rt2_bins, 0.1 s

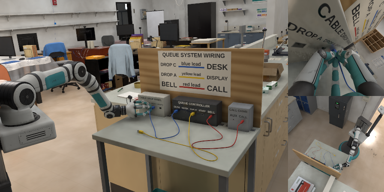R 820 171 920, 86 -51 0, -51 -86 -5, 6, tips 0 -11 145, 11 -3 145, 8 7 145, -8 8 145, -11 -4 145. Base. Camera -88 -1171 1467, 52 81 -28, 82 -56 -7

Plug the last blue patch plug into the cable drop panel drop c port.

0 128 128 128 128 128 128 250 128 124 129 131 127 129 131 132 129 126 132 129 124 126 130 128 128 128
